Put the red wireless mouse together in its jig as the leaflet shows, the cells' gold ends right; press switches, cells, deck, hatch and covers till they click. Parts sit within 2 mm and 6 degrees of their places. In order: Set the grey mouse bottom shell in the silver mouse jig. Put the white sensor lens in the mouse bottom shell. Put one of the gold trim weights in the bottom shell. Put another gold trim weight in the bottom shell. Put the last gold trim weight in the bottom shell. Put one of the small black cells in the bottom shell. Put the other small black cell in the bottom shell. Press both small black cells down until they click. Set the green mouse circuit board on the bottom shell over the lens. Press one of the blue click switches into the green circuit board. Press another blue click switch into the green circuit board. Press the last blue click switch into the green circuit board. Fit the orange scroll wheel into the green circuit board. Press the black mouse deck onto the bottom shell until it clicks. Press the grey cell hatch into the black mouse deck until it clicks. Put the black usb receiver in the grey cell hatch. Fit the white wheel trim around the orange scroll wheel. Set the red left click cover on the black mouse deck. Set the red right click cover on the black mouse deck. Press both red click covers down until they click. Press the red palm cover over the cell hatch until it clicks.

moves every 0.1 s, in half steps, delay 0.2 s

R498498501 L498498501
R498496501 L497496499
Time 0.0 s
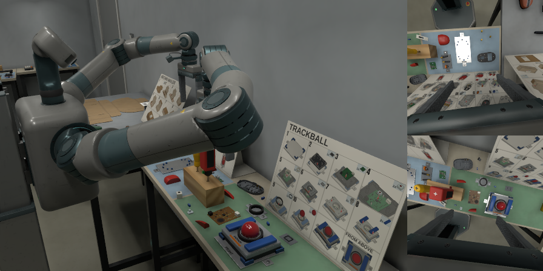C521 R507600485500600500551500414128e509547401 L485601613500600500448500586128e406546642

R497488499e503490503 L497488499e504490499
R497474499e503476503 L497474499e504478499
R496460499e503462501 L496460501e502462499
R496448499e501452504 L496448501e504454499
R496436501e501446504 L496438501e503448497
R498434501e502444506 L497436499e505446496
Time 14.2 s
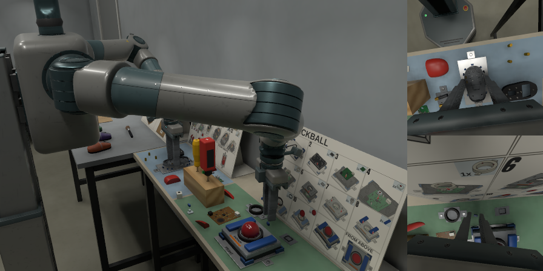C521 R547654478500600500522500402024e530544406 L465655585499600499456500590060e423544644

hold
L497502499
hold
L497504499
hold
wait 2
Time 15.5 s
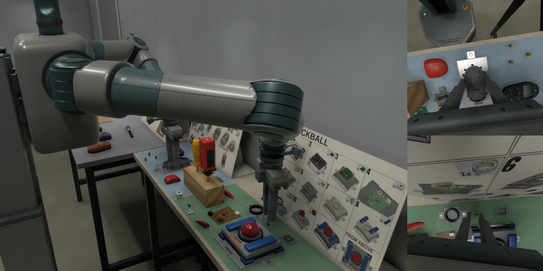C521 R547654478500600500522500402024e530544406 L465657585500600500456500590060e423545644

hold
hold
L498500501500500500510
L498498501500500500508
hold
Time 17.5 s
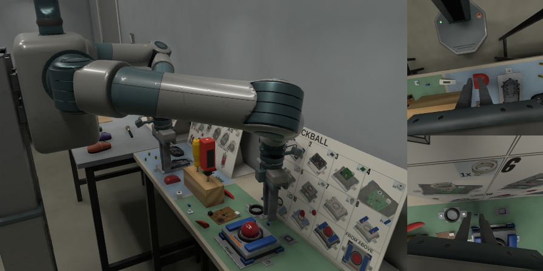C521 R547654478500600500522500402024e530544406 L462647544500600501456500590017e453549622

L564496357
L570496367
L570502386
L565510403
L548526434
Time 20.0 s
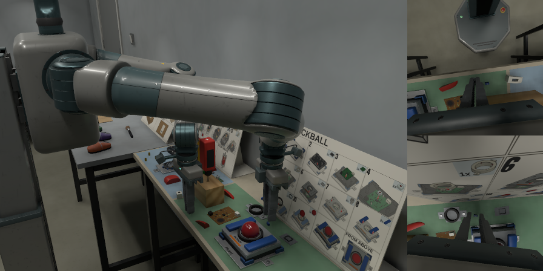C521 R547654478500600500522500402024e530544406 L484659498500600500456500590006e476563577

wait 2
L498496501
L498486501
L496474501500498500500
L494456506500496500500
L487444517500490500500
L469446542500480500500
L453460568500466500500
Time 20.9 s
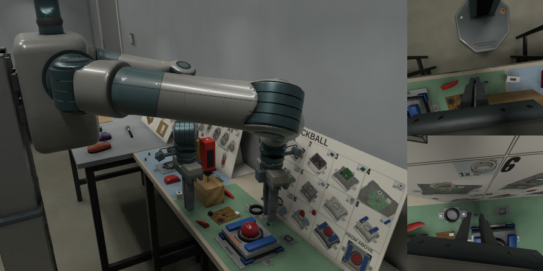C521 R547654478500600500522500402024e530544406 L484656498500600500455500589006e476561578

L438478594500452500500
L433488609500442500500
L434494614501438502500e443504614
L442494618501436502500e433500617
L452494623503434501500
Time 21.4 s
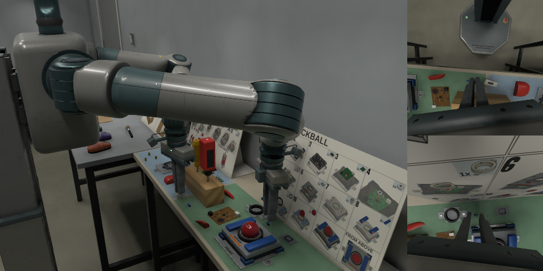C521 R547654478500600500522500402024e530544406 L475648512501600500433501574006e471558594

L460494627503434501500
L467494631500434500500
L476494632500434500500
L484494631500434500500
L493494631502434499500e390478595
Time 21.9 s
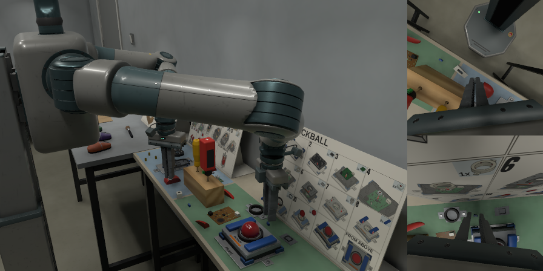C521 R547654478500600500522500402024e530544406 L465647538500600500406500534006e453558619

L503494632502436499500
L513494628502436499500
L521496622500442500500
L524500612500448500500
L523510596500460500500
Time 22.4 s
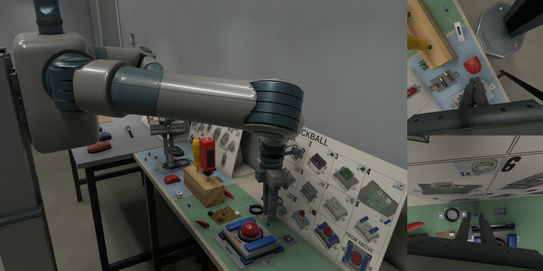C521 R547654478500600500522500402024e530544406 L464646566500600500401500486006e429555640

L519522576502470499500
L511538547502482499500
L506546523502490499500
L502542506e506520494
L500530500
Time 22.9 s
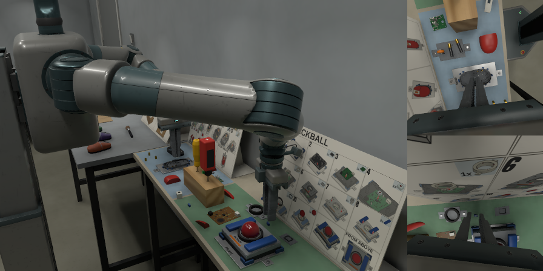C521 R547654478500600500522500402024e530544406 L468649586499600500409499458006e416554646

L499514498
hold
hold
hold
L498502501499498498500
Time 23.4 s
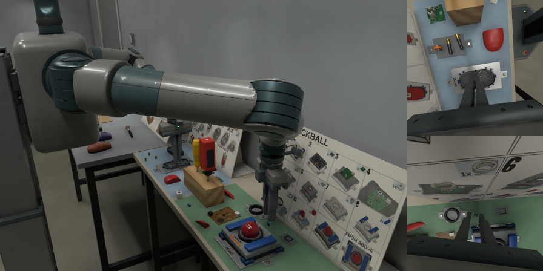C521 R547654478500600500522500402024e530544406 L469655587499600500410500457006e416557646

L498504501
hold
L497504499
hold
L497502499
hold
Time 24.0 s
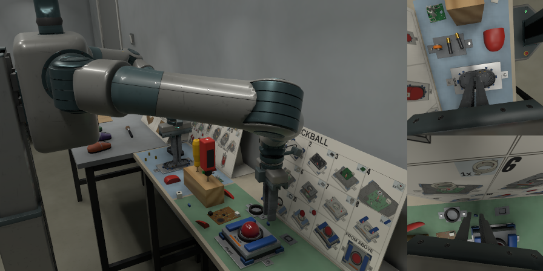C521 R547654478500600500522500402024e530544406 L469656587500600500410500456006e416558646

L497500499
L499502498
L499504498
hold
hold
L498500501500500500510
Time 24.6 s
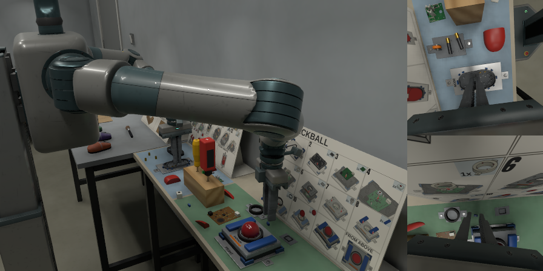C521 R547654478500600500522500402024e530544406 L469657587500600500410500456006e416558646

L498498501500500500507
hold
L498496501
L498488501
L498476501
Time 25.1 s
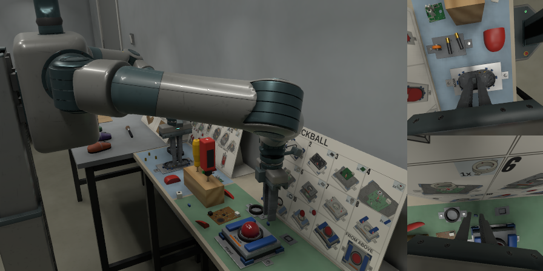C521 R547654478500600500522500402024e530544406 L469657587500600500410500456013e416558646

L489462506500492500500
L478454516500484500506
L452460535500470500500
L429470553500460500500
L412484565500452500500e389484534
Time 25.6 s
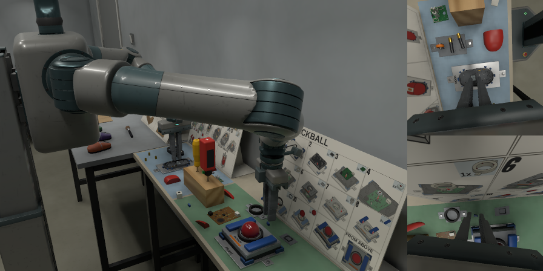C521 R547654478500600500522500402024e530544406 L468652588500600500412500453019e414556647

L409492568500450500500e385484529
L415500562500454500500
L429508553500460500500
L447522536500470500500
L466530524501480502500
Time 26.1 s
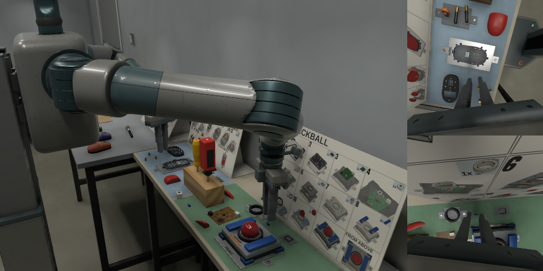C521 R547654479500600500522500402024e530544406 L451648600501600500432500427019e391552653

L482532510501488502500
L493524504
hold
L497504499
hold
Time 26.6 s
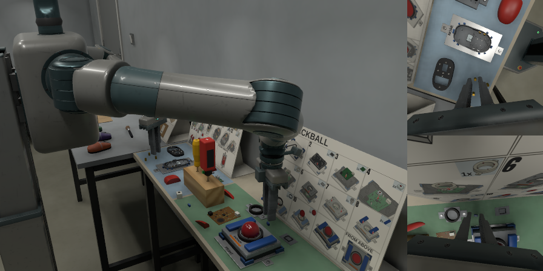C521 R547654479500600500522500402024e530544406 L444654606500600500444500417019e382554654

hold
L499504498
L499510498
L499514498
L499516498
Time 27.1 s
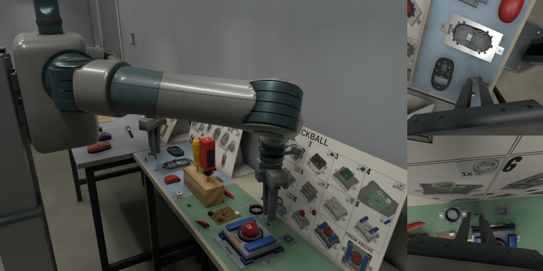C521 R547654479500600500522500402024e530544406 L444654606500600500444500417019e382554654

L497516499
L497514499
hold
L500502500499500498488
L500500500
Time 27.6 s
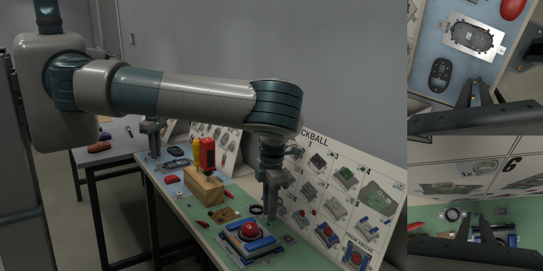C521 R547654479500600500522500402024e530544406 L444658605500600500444500417019e383556654

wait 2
L499500498500500500497
L499498498500500500505
L499496498
L497486499
L497476499
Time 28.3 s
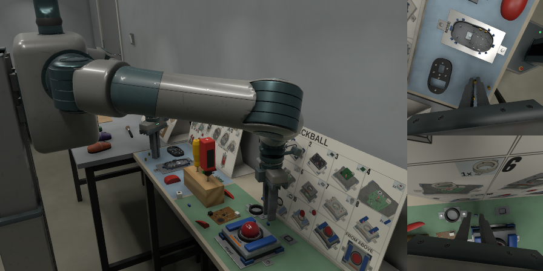C521 R547654479500600500522500402024e530544406 L444659605500600500444500417008e383556654

L502460493502488499500
L509452482500472500500e517482501
L519452462501450502500
L531462446500432500500
L540472430500418500500
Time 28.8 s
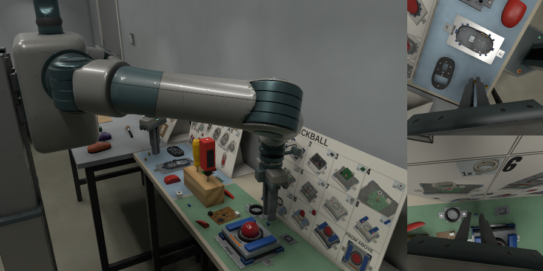C521 R547654479500600500522500402024e530544406 L445652604501600500452500412008e382554654

L542480423500412500500
L543484425500412500500e587528478
L540490430500418500500e582530475
L535500440500430500500e570528477
L527512449500442500500e556534477
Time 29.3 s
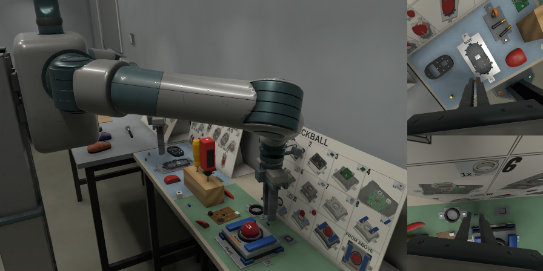C521 R547654479500600500522500402024e530544406 L453647590500600500511500401008e397558651

L517528467499460498500e534530482
L507538483499478498500e516530486
L499538496
L498528501
hold
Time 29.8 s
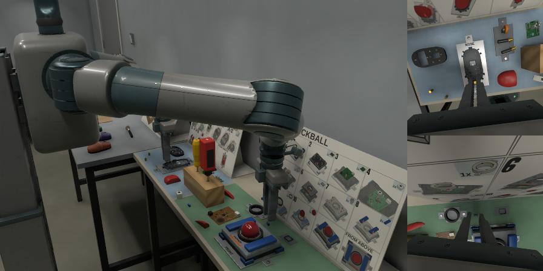C521 R547654478500600500522500402024e530544406 L458652582500600500543500410008e408564647

hold
L497500499500498500500
hold
hold
L500500500
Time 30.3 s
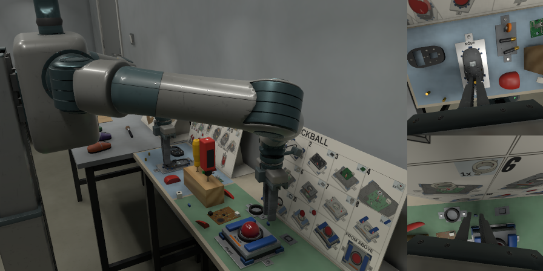C521 R547654478500600500522500402024e530544406 L458654582500600500544500410008e407567647

L500502500
L499504498
hold
L497502499
L498502501
L498502501
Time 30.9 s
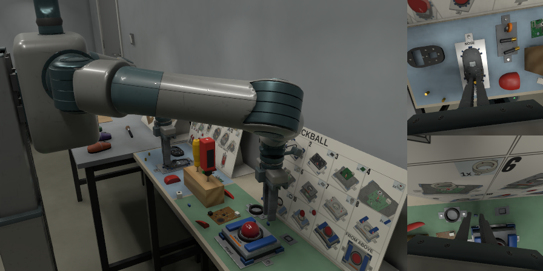C521 R547654478500600500522500402024e530544406 L458655581500600500544500410008e408567646

hold
L497502499
L497504499
L497504499
hold
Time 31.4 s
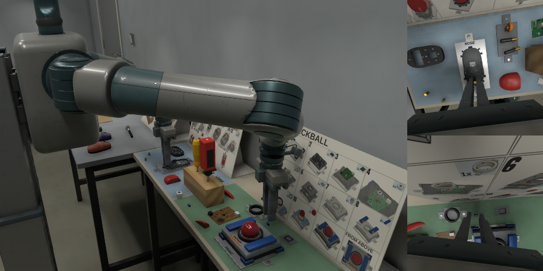C521 R547654478500600500522500402024e530544406 L458656582500600500544500410008e407567646

L497502499
hold
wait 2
L497498499500500500510
L498498501500500500506
hold
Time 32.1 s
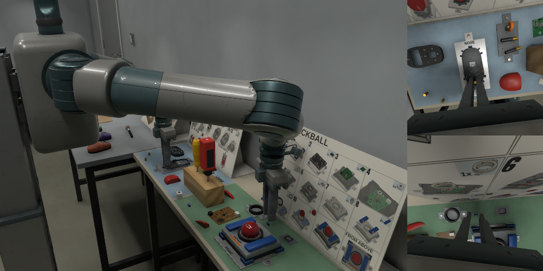C521 R547654478500600500522500402024e530544406 L458657582500600500544500410008e407568646

L500496500
L499486498
L498476501500502500500
L492460507500506500500
L483450520500510500505
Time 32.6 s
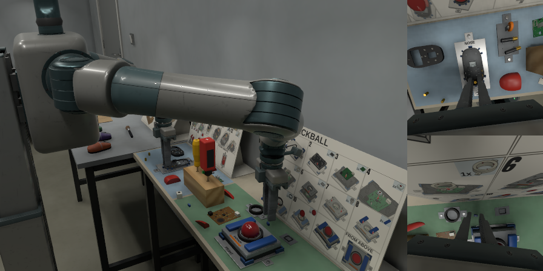C521 R547654478500600500522500402024e530544406 L458656581500600500544500410014e408567646

L468452542500520500500
L449466567500530500500e421452530
L431480590500538500500e389452532
L422490603500542500500e371450530
L421496604500544500500
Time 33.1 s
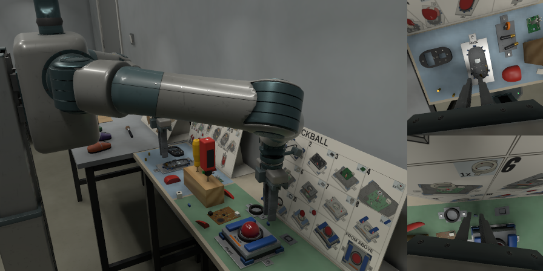C521 R547654478500600500522500402024e530544406 L454648588500600500535500406019e400561650

L426502600500542500500
L435508589500538500500
L445516575500530500500
L460526551502522499500
L476536529503516501500
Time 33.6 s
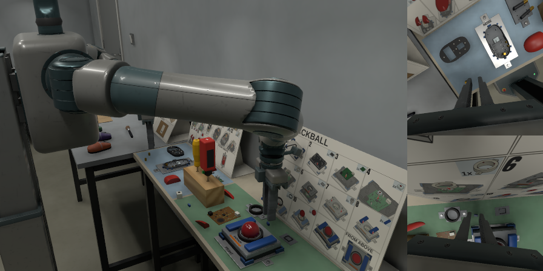C521 R547654479500600500522500402024e530544406 L438647609500600500505500400019e372552654

L489534512
L495526504
L498514501
hold
hold
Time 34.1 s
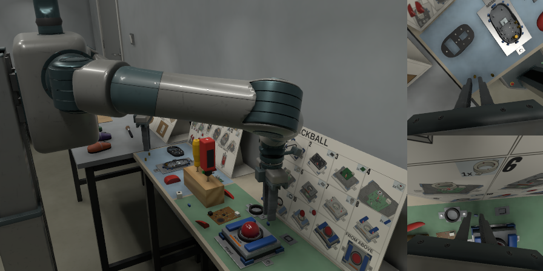C521 R547654479500600500522500402024e530544406 L433654616500600500493500400019e365552654

hold
L499502498
L499508498
L497512499
L497514499
L497514499
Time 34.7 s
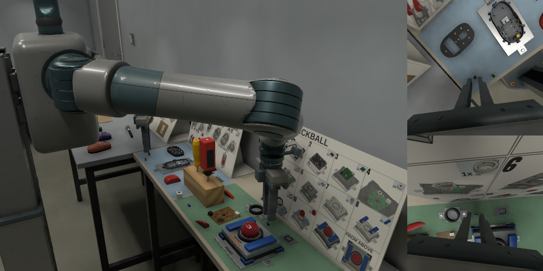C521 R547654479500600500522500402024e530544406 L433655616500600501493500400019e365553654

L499512498499500498500
hold
L499502498499500498488
L499500498500500500500
hold
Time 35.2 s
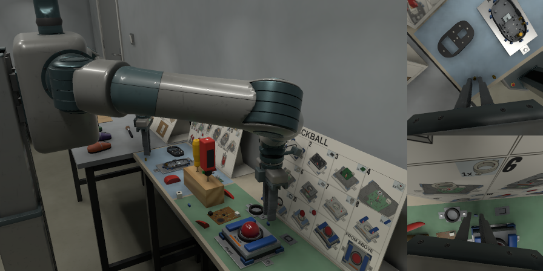C521 R547654479500600500522500402024e530544406 L433658616500600500493500400019e366554654

hold
L497500499500500500497
L497498499
L497494499
L499484498
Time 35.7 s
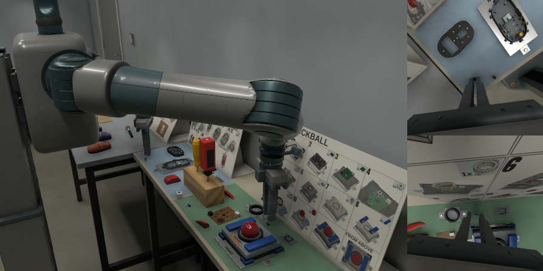C521 R547654479500600500522500402024e530544406 L433658616500600500493500400007e366554654

L501470497500502500500
L507452489500514500500e508478504
L515440476500530500500
L532444451500552500500
L550456429500568500500
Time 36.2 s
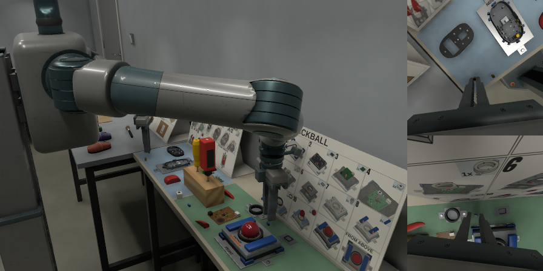C521 R547654479500600500522500402024e530544406 L433654616500600500491500400007e365553654

L564470412500580500500
L567478404500586500500
L567484404500586500500e635506487
L563488410500580500500
L554500421500568500500
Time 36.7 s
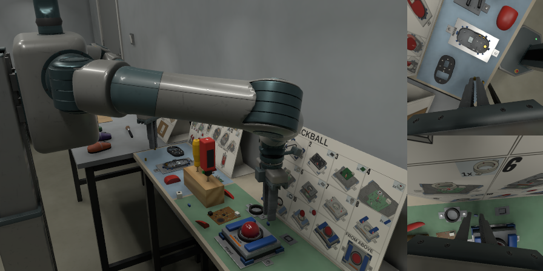C521 R547654479500600500522500402024e530544406 L444645602500600500445500416007e382552654

L545516437500556500500
L527536460500538500500
L512550479500522500500
L502546493
L499536498
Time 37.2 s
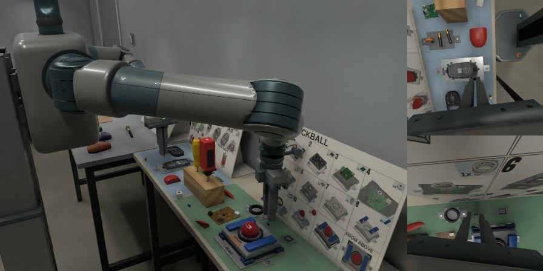C521 R547654478500600500522500402024e530544406 L455647586500600500412500452007e405555650

hold
L498508501
hold
hold
hold
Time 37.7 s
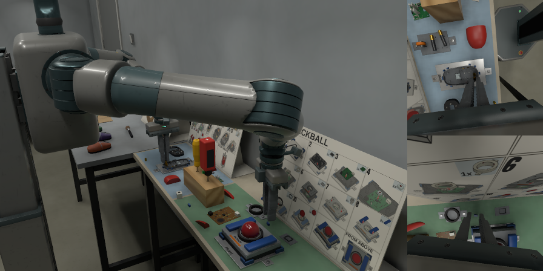C521 R547654478500600500522500402024e530544406 L456654585500600500410500455007e407559649

L497500499500502500500
L496502501
L496504501
L498504501
hold
L499502498
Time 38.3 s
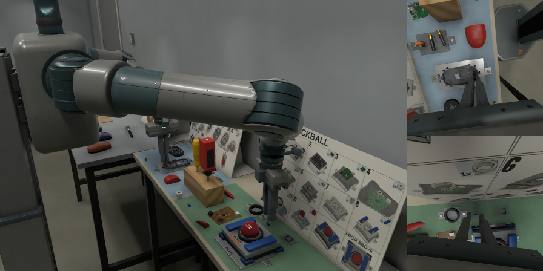C521 R547654478500600500522500402024e530544406 L456655586500600500410500456007e406559649

hold
hold
L497502499
hold
L497504499
hold
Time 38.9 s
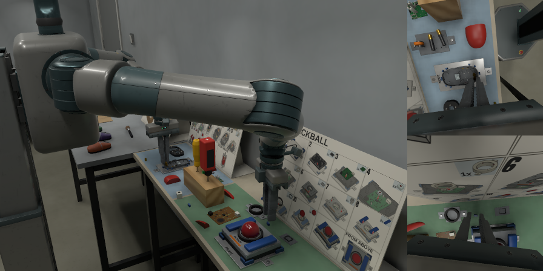C521 R547654478500600500522500402024e530544406 L456655585500600500410500456007e407560649

L498502501
hold
hold
hold
hold
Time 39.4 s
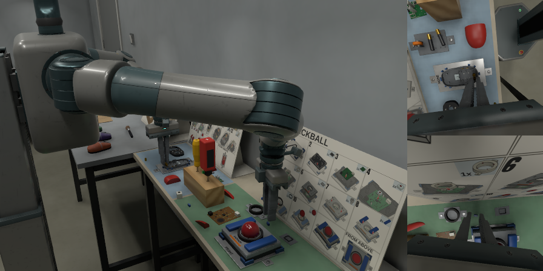C521 R547654478500600500522500402024e530544406 L456656585500600500410500456007e406560648

L498502501
hold
hold
L498500501500500500507
hold
hold
